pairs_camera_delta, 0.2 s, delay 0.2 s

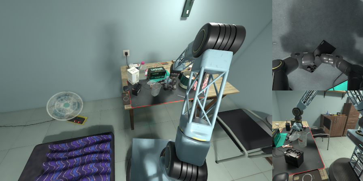R 350 -21 1012, 1 61 79, -83 -44 35, 10, tips 0 -18 158, 30 125 157, 0 15 160, -30 125 157. Base. Head 2 48. Camera 1496, 0 -67 -74

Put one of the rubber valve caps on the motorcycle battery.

position x=+0 y=-1 z=-3 rotation rx=+6.9 ry=+3.6 rz=-2.9 grip=+1 thumb thumb_x=+0 thumb_y=+0 thumb_z=-1 index index_x=+0 index_y=+0 index_z=+0 middle middle_x=+0 middle_y=+0 middle_z=+0 ring ring_x=+0 ring_y=+0 ring_z=+0 | base forward=+0 left=+0 turn_left=+0.0 | head pan=+0.1 tilt=+0.0
